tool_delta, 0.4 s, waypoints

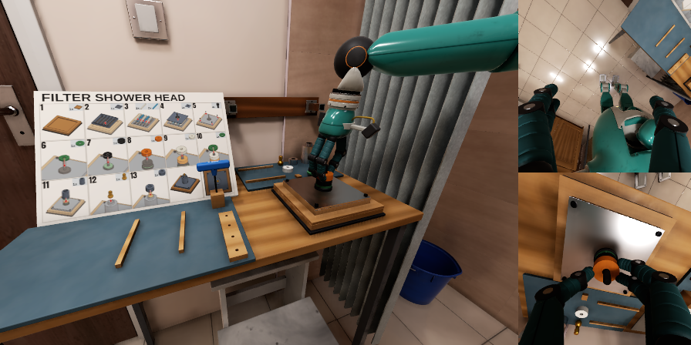R 162 166 421, -7 99 7, -77 -1 -63, 30, tips 0 -23 146, 12 25 146, -12 23 147. L -298 -138 -91, 5 100 6, 59 -7 81, 126, tips 0 75 145, 12 -74 147, -12 -74 147. Base. Head -52 22. Camera 251, 0 37 93, 100 0 0

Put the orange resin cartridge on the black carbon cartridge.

R500500500500500500512t500493500i500506500m500507500 L500500500 B500500500
